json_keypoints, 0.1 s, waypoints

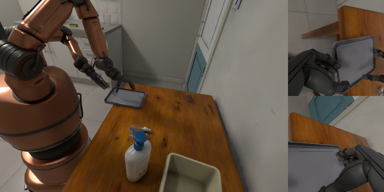R 448 -154 61, 1 0 -100, 99 -14 1, 81, tips 14 -10 103, 18 89 104, 4 86 106, -11 90 102. L 368 -41 65, 16 -99 -3, -46 -10 88, 30, tips 13 -19 105, 18 -61 105, 3 -61 105, -10 -61 102. Camera 130 -797 537, 48 65 -59, 83 -55 6
{"right": {"points": [446.7, -154.5, 181.0, 398.1, -147.5, 60.5, 497.8, -161.1, 61.5], "thumb": [13.5, -10.2, 103.4], "index": [17.7, 89.0, 104.3], "middle": [4.2, 86.2, 106.4], "ring": [-10.5, 89.9, 102.2]}, "left": {"points": [349.6, 77.1, 68.5, 356.9, -43.9, 86.6, 379.9, -38.9, 42.9], "thumb": [12.6, -18.6, 104.5], "index": [17.6, -60.7, 105.4], "middle": [3.5, -61.0, 104.9], "ring": [-10.5, -61.0, 102.2]}}

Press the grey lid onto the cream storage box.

{"right": {"points": [458.9, -195.9, 233.5, 407.1, -182.6, 114.9, 505.4, -203.5, 112.3], "thumb": [13.7, -10.1, 103.9], "middle": [3.9, 89.2, 105.6]}, "left": {"points": [321.1, 79.0, 53.7, 350.4, -37.2, 79.7, 367.1, -32.7, 33.0], "thumb": [12.7, -18.3, 104.6], "index": [17.6, -59.9, 105.4], "ring": [-10.5, -60.8, 102.2]}}
